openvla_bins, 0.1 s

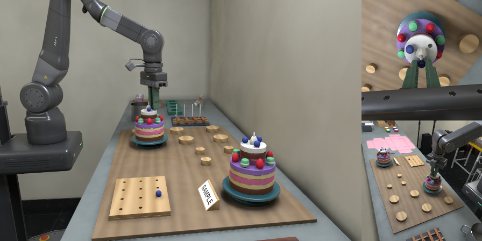R -97 -54 1008, 0 97 26, -61 -20 77, 12. Base. Camera 357, 0 -97 -25

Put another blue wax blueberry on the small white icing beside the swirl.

128 128 128 128 128 128 52 128 128 128
